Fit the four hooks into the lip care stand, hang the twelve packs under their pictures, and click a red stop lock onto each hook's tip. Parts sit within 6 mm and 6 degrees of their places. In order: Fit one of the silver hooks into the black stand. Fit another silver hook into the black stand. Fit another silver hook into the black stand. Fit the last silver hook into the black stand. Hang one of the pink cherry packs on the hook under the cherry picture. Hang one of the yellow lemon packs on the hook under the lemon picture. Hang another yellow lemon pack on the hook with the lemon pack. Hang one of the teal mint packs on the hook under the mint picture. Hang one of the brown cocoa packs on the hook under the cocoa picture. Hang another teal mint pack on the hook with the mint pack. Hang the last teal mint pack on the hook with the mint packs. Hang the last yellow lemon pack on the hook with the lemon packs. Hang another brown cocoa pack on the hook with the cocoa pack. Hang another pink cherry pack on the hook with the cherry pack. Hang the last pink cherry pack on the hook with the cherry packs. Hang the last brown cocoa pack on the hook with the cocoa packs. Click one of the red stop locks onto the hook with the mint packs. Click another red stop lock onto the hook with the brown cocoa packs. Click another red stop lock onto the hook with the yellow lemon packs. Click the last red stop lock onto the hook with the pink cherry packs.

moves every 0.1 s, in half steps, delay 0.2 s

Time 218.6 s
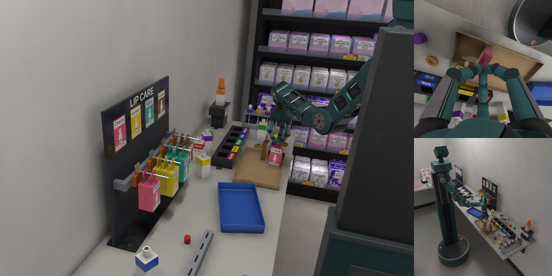C524 R585646574500600501456500410001t500490653i507504651m493504651e605593498

R501492498
R500482500
R500470500
R500456500
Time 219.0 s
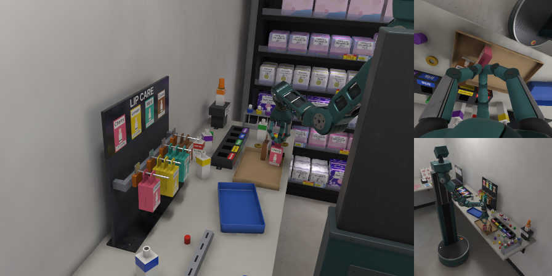C524 R585645574500600501456501410001t500490652i507504650m493504650e605593498

R500440500
R500426500
R500416500498500499500
R499412497
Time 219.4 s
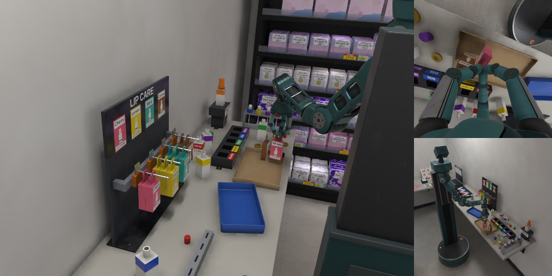C524 R585634574500600501456501410001t500490652i507504650m493504650e604591500

R486418483498494499500
R471428464498488499500
R458440445500482500500
R448452431500478500500
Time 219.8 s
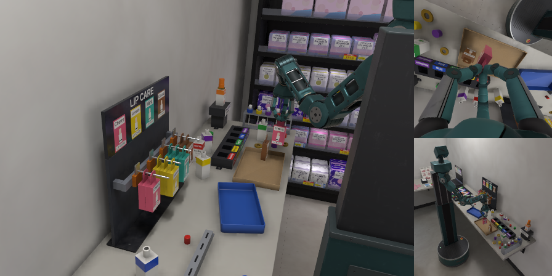C524 R583617572500600500458500409001t500490652i507504650m493504650e601589503

R441464421498474499500
R438470416498470499500
R438478411498466499500
R436484409497464501500
